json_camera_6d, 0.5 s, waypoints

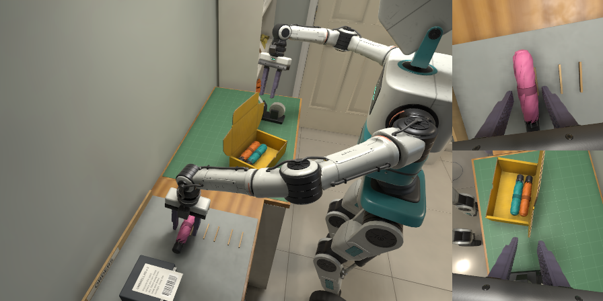R 184 -254 1240, -16 89 43, -83 -36 42, 40. L -137 262 933, -15 72 68, 96 28 -9, 58. Base. Camera 851, 1 -75 -66
{"right": {"position": [0.184, -0.254, 1.240], "rotation": [-0.528, 0.287, -0.800, -0.833, -0.357, 0.422], "gripper": 0.040}, "left": {"position": [-0.137, 0.262, 0.933], "rotation": [0.249, -0.633, 0.733, 0.957, 0.277, -0.086], "gripper": 0.058}, "base": [0.000, 0.000, 0.000]}

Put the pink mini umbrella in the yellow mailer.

{"right": {"position": [0.184, -0.254, 1.240], "rotation": [-0.528, 0.286, -0.800, -0.833, -0.357, 0.422], "gripper": 0.040}, "left": {"position": [-0.137, 0.262, 0.933], "rotation": [0.249, -0.633, 0.733, 0.957, 0.277, -0.085], "gripper": 0.050}, "base": [0.000, 0.000, 0.000]}
